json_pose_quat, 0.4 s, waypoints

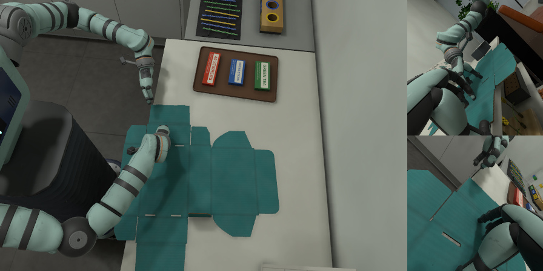R 473 91 10, 0 0 -100, 7 100 0, 63, tips 11 -12 103, 14 92 103, 5 37 62. L 401 237 35, 15 -43 -89, -29 84 -46, 31, tips 13 -9 91, 13 -69 92, 5 -36 62. Base. Camera 623 -301 941, -1 42 -91, 99 10 3
{"right": {"position": [0.473, 0.091, 0.010], "rotation": [0.002, 0.035, 0.999, -0.001], "gripper": 0.063, "thumb": [0.011, -0.012, 0.103], "index": [0.014, 0.092, 0.103], "middle": [0.005, 0.037, 0.062]}, "left": {"position": [0.401, 0.237, 0.035], "rotation": [0.038, -0.160, 0.959, -0.232], "gripper": 0.031, "thumb": [0.013, -0.009, 0.091], "index": [0.013, -0.069, 0.092], "middle": [0.005, -0.036, 0.062]}, "base": [0.000, 0.000, 0.000]}

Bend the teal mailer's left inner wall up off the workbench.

{"right": {"position": [0.466, 0.091, 0.008], "rotation": [0.003, 0.036, 0.999, -0.001], "gripper": 0.048, "thumb": [0.016, -0.009, 0.104], "index": [0.014, 0.088, 0.104]}, "left": {"rotation": [0.038, -0.159, 0.960, -0.229], "gripper": 0.030, "index": [0.012, -0.070, 0.092], "middle": [0.005, -0.036, 0.063]}, "base": [0.000, 0.000, 0.001]}
